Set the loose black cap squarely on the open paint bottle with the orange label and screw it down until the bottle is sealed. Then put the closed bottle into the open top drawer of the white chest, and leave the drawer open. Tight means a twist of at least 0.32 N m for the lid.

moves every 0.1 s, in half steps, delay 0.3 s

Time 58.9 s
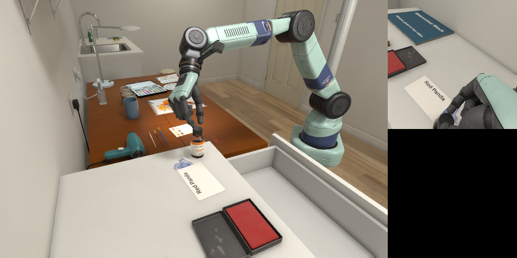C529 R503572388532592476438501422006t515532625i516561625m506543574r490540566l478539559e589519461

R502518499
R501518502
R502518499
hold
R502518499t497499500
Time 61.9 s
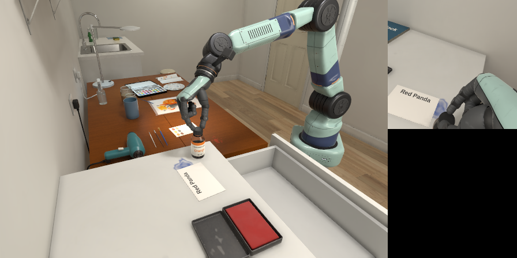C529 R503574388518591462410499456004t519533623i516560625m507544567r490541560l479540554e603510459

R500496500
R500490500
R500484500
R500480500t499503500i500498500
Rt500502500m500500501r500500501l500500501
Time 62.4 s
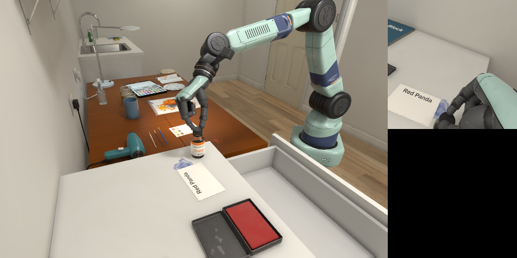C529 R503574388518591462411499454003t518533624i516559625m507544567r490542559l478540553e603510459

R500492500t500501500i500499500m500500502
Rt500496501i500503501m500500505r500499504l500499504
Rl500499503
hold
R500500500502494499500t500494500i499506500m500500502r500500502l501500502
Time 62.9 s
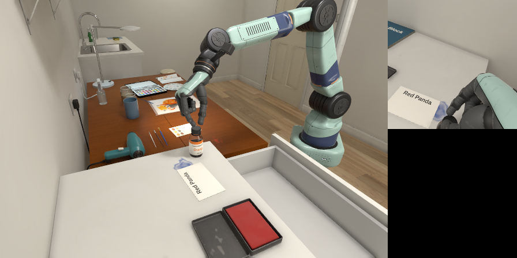C529 R503572388518591462411499454000t515536624i516558625m507543567r490542559l478540554e604510459

R496500501502478499500m500500502
R494500502503462498500m500500502r500500502
R491500504503452500500l500500501
R492500503503454500500r500499502l500500501
R495500504500470500500
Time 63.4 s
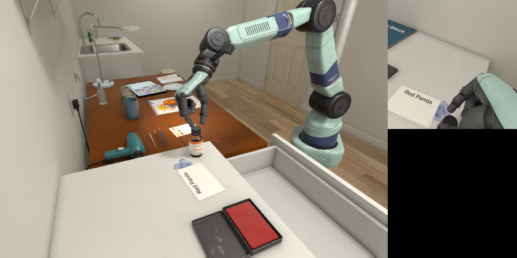C529 R503571388520591464413499451010t515529624i515565626m507543573r490541564l479539558e602511459

hold
hold
hold
R500502500500496500500t500504500i500495500
R499502498500494500500t501506499i501493498r500500499
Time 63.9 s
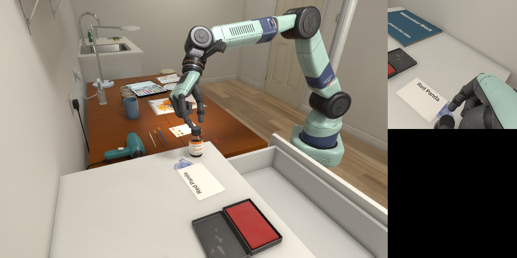C529 R502571389529592472429500429013t515527624i515566626m507543574r491540566l479539559e593516461

R499502498500492500500t502519494i503480493m500500498r500500498l500500498
R499502498500492500500t500504499i501494499m499500500r499500500l500499500
R500502500500490500500t501513496i502487496m500500498r499501498l500500499
R500502500500490500500t499493503i498509503m500500502r500500501l500500501
R500502500500490500500
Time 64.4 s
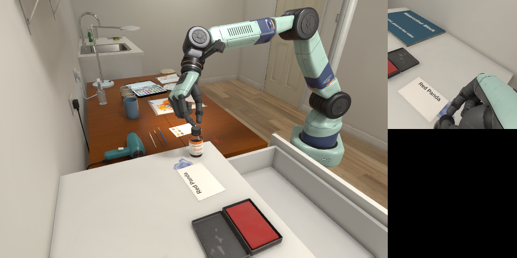C529 R502572389530591473432500427000t516539622i517553622m507544573r491540565l479539558e592517461

R500502500500492500500
hold
hold
hold
R500506500
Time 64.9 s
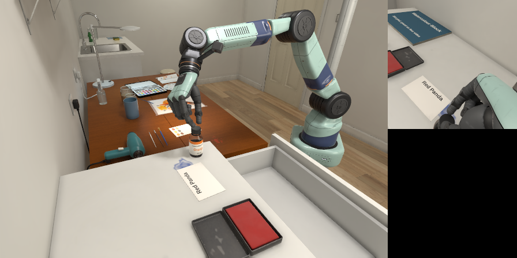C529 R502572389531592475437500423004t515533624i516560625m506544575r490540566l478539559e589519461

R500510500
R502516499
R502516499
R502518499
R501518502
Ri500501501
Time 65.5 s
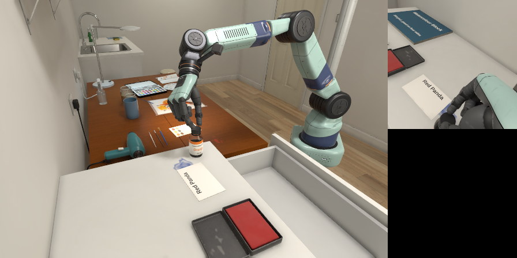C529 R502574389532591475437500422005t515533624i516561625m506544575r490540566l478539559e589519461

hold
hold
Ri499502501
Rt499499500
R503520500t498499500i499503501
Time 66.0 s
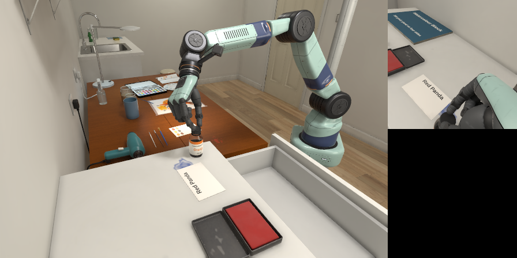C529 R502574389531591474437499422004t516532624i516560625m506544575r490540566l478539559e589519462

R503526500
R503532500
R504540502503502498500
R506546501503506498500t498500500i498504501
R507550502503510498500t497500500i498505501
R507554502505514496500
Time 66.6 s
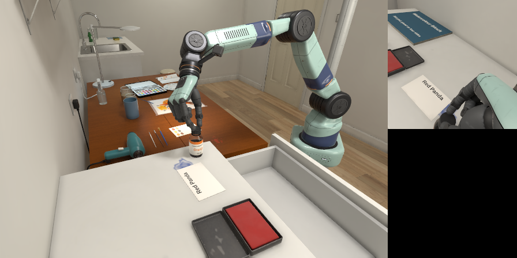C529 R502574389530591473437499423005t516532624i516560625m506544575r490540566l478539559e589519462

R507558502505520496500i497505501
R507558502505524496500i497505501
R507560502504530495500t500501500i499500500m500500499
R507562502504532495500t501504499i500496499m500500497r500500498l501500498
R506562501505534494500r500500497
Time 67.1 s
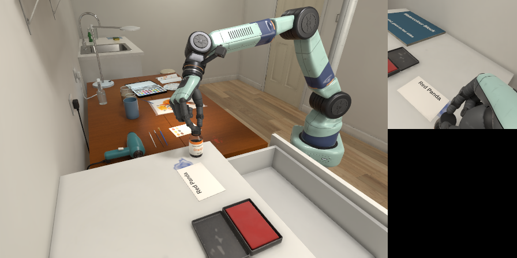C529 R503574389527591470430497429004t515533624i516561625m506544575r490540566l478539559e592517462

R506562501506534495500m500500497l501500497
R507562500506536495500m500500497r500500497
R497502500500490500500m500500497r500500497l500500498
hold
Rm500500497r500501498l500501498
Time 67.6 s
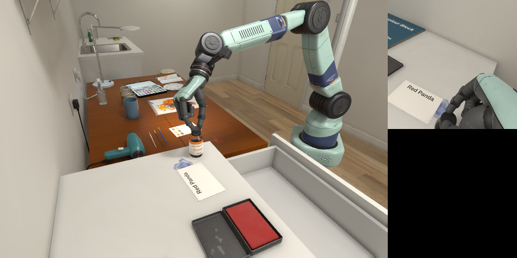C529 R503575389520591464416498446003t515534622i518561625m507544571r490540563l479539557e599512461

Ri500496499
hold
Rr499501499l500501499
R500500500
R500494500
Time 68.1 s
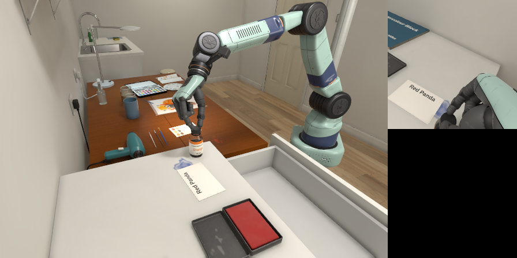C529 R503574389523591465420497441003t516534623i516560625m507544567r491540560l479540554e598513461

R500486500
R500480500t500502500i500498500
R500480500l501499501
Rm500500501r500500501
Rt499497501i499503501m500500504r500499504l500499503
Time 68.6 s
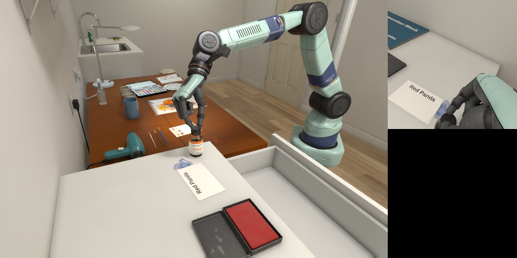C529 R503573389523591466420498441003t515533623i516559625m507544567r490541559l478541553e598513461

hold
hold
Rt500499500i500501500m500500502r500500502l500500502
R500500500499506498500t500489500i499511500m500500502r500500502
R500500500496514495500t500487500i499513500m500500502r500500502
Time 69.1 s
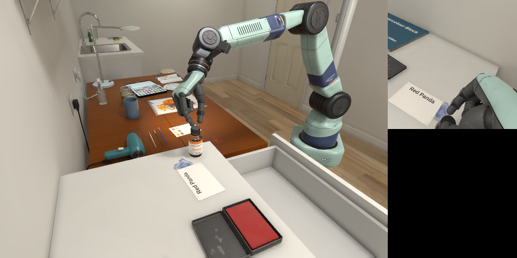C529 R502571389523591466420498441004t515533624i516560626m507544570r490540562l478540556e599513461

R501500502493528490500m499500502r500500502l501500501
R502502506486544488500i500505500m499500502
R503502508482556489500
R506502508478560491500m500500501l500499501
R506502505478562494500
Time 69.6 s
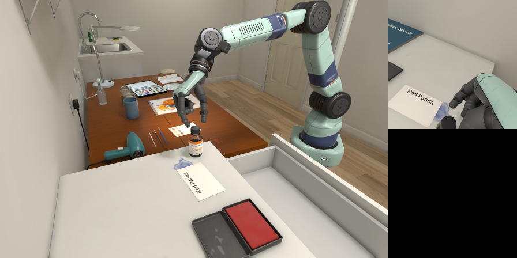C529 R502571389522590462416499446022t515521624i515573626m507544573r490540565l478540558e600512461

R506504505476562495500
R508504504476562498500
R506504505477562500500
R508504504477560502500
R507504502480556503500
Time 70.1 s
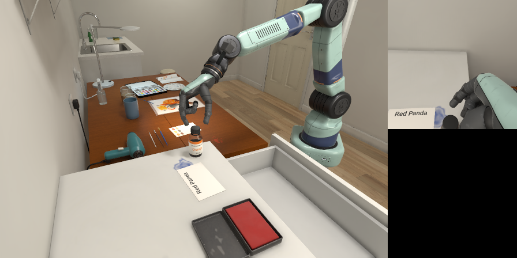C529 R503571389505580440400500491025t515519624i515574626m506543574r490540566l478539559e611506460

R508504501481552504500
R507502500485544506500
R506500498488536507500
hold
R502498499497510502500
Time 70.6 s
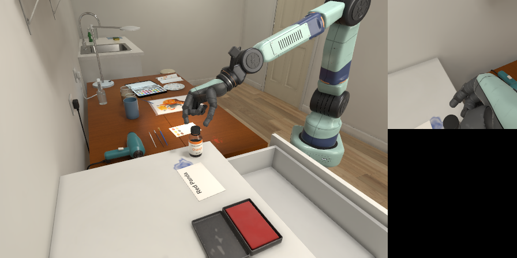C529 R503572390480570432404500529025t515519624i515574626m506543574r490540566l478539559e624504452

hold
hold
R500502500
hold
R500506500
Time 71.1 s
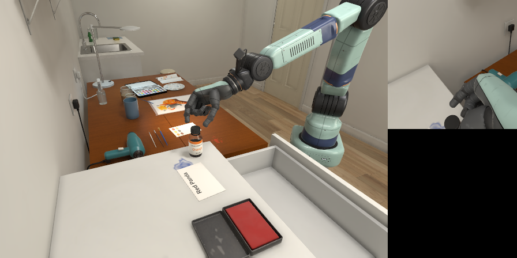C529 R504571390467566432410499544025t515519624i515574626m506543574r490540566l478539559e630505442

R498512501
R498522501
R498526501
R498526501
R497520500
R498514501
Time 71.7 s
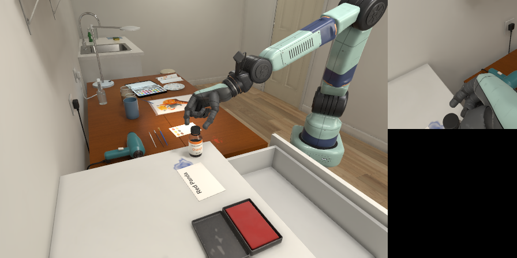C529 R503574390467566432410499544025t515519624i515574626m506543574r490540566l478539559e630505442

hold
hold
hold
Rt500505500i500493499
hold
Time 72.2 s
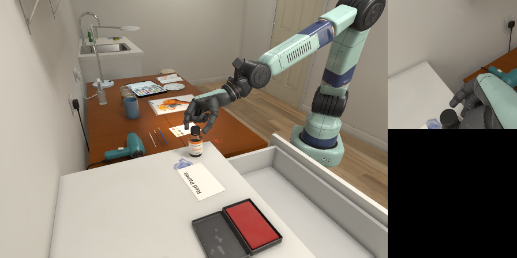C529 R503577390467566432410499544025t515519624i515574626m506543574r490540566l478539559e628506442

R502500499t500505500i500494500
Rt500504500i500496500
Rt500504500i500496500
Rt500504500i500494500
Rt500501500i500499500
Rt500503499i500496499m500500499r500500499
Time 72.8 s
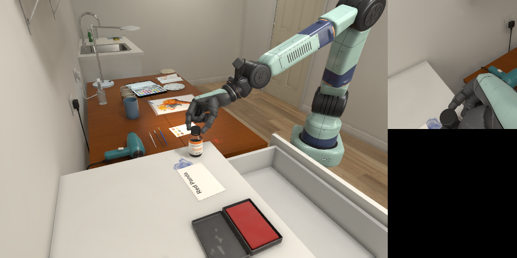C529 R503577390467566432410499544016t515525624i515568626m506543574r490540566l478539559e628506442

R500500500t501508498i501492497m500500497r500500497l501501498
hold
Rt501509498i501491498m500500497r500500497l501501497
Ri501492498m500500497r500500497
Rm500500497l501500498
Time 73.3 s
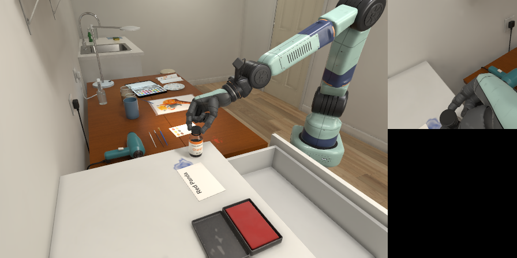C529 R503577390467566432410499543012t515527624i515565625m506544572r490540564l479539558e628506442

Rm500500497r500500497l500500498
hold
Rm500500497r500501497l500500498
hold
Rm500500497r500501498l500501498
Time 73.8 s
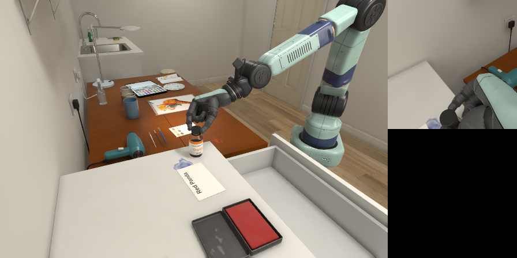C529 R503577390467566432410499543012t515527624i515565625m506544568r490540560l479540555e628506442

hold
hold
R500494500m500501498r500501499l500501498
R502486499
R508472497
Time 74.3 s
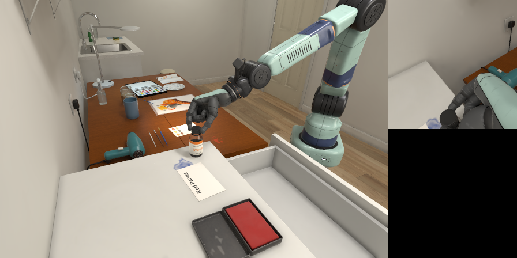C529 R503577390467566432410499543012t515527624i515565625m506544564r490541558l478541552e628506442

R517460492500498500500r499501499
R534452482500494500500e534486525
R553448470500488500500e541482534
R576458458500484500500e549482538
R592468449500482500500
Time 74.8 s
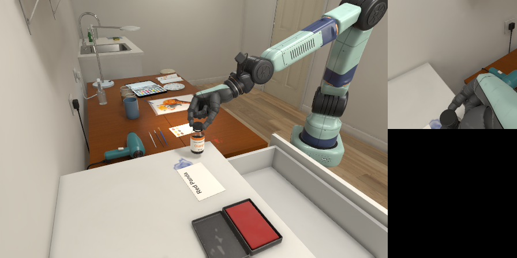C529 R505573389467566432410499543013t515527624i515565625m506545563r490542556l478542551e630505442

R604486442499480498500
R611496437500478500500
R615504437500476500500
R617508435500476500500
R610518440499476498500
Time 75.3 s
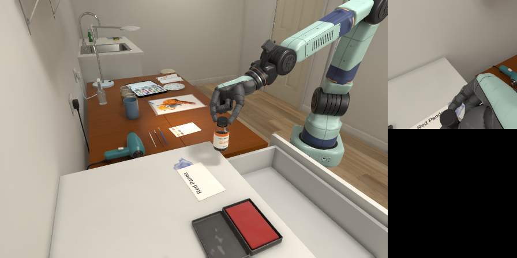C529 R522566379476566428405500532013t515527624i515565625m506545563r490542556l478542551e641502449

R601530445500478500500
R584550455500482500500
R568568461500486500500
R550586473500490500500
R536594481500492500500
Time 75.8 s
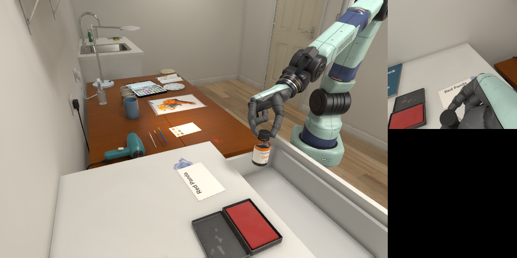C529 R546569366488565425401500516013t515527624i515565625m506545562r490542556l478542551e649500455

R524596489
R515594494
R508592497
R502592499
R500586503e475524436
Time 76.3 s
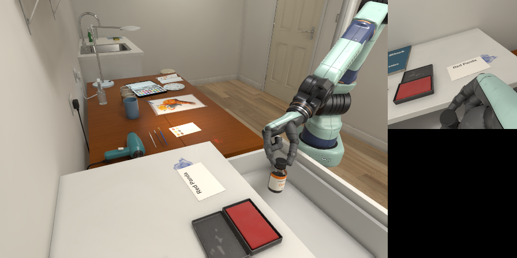C529 R556587361493565425400499509013t515527624i515565625m506545562r490542556l478542551e649501449

R501576502e478524441
R501562502e483522450
R500550500e486520461
R500536500e489516468
R498528501e492512476
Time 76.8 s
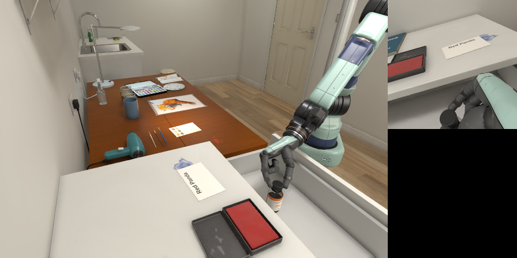C529 R556604361493565425400499509013t515527624i515565625m506545562r490542556l478542551e644506436

R500520500e495508484
R500512500e497506490
R500506500e498502494
Re499502498
hold
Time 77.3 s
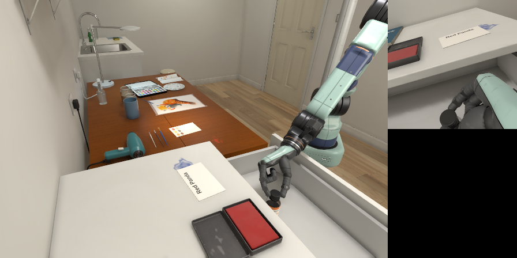C529 R556613361493565425400499509013t515527624i515565625m506545562r490542556l478542551e641509429

hold
Rt500504499i500496499
Rt499500500i500499500
Rt500498500i500502500
Rt500496500i500504500
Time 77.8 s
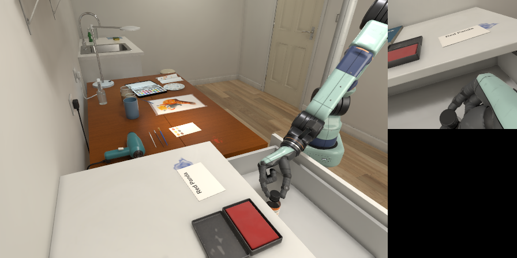C529 R556613361493565425400499509013t515527624i515565625m506545562r490542556l478542551e641509428

Rt500491500i500509500m500500502r500499502l500499501
Rt500493500i500509500m500499507r501497503l501498505
Ri500506500m500499509r500498506l500499504
R500500500i500502500m500499507r500499504l501498504
Rm500500505r500500503l501499504
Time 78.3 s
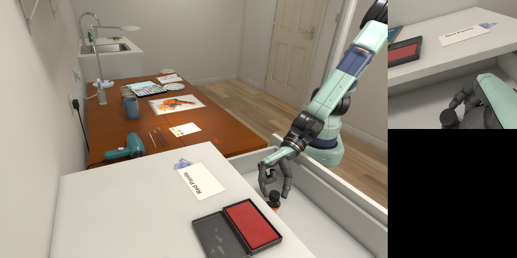C529 R556613361493566425400499509020t515523624i515570625m506545563r490542556l478542551e641510428

Rr500500502l501499504
Rm500500502r500500502
Rr500500502
R500498500r500500502l500500501
R500492500r500500502
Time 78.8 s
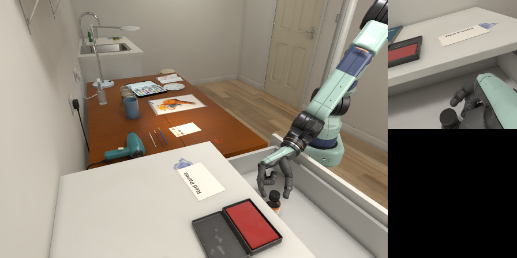C529 R556613361493565425400499509027t515518624i515576625m506543574r490540563l479539558e641510428

R500480500
R500468500
R501452504
R503436510
R503418520
R502400533
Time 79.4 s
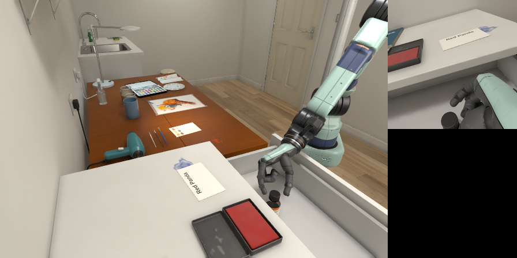C529 R556610361493565425400499509026t515518624i515576625m506543574r490540566l479539559e642508430

R502396536
R504406535
R503422528
R504430525
R503440520
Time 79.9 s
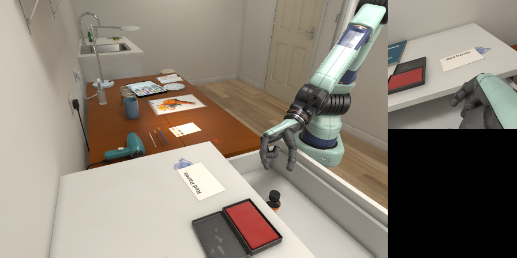C529 R556593366493565425400499509026t515518624i515576625m506543574r490540566l479539559e647502448

R503450518
R501460514
R501462514
R501464514
R501464514
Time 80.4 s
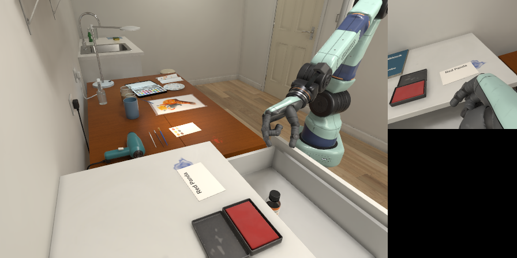C529 R557578371493566425400499509026t515518624i515576625m506543574r490540566l479539559e652499461

R501462514
R501458514
R502464513
hold
hold
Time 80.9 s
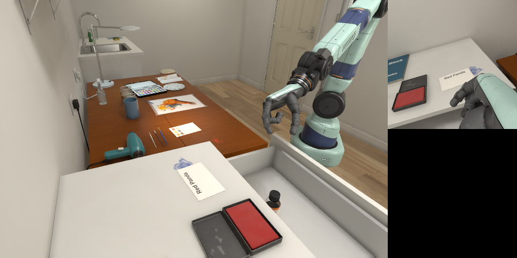C529 R557570374493566425400500509026t515518624i515576625m506543574r490540566l479539559e655499467

hold
hold
hold
hold
hold
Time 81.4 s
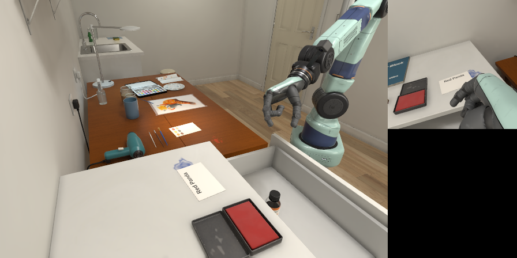C529 R557567376493566425400500509026t515518624i515576625m506543574r490540566l479539559e658499469

hold
hold
hold
hold
hold
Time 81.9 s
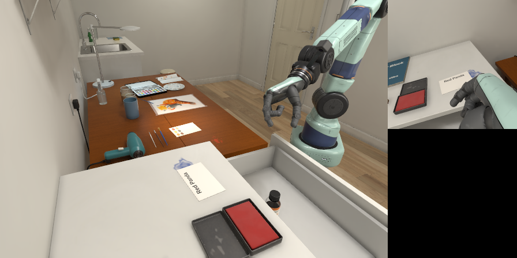C529 R557567376493566425400500509026t515518624i515576625m506543574r490540566l479539559e658499469

done
